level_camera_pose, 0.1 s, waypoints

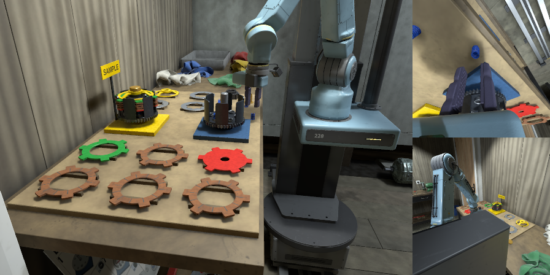R 152 271 871, 0 100 -1, 77 -1 -63, 22. Base. Camera 343, 0 41 91, 100 0 0
R538568468500600499577499437022 B500500500

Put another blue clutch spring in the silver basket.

R538577468499600500577501437022
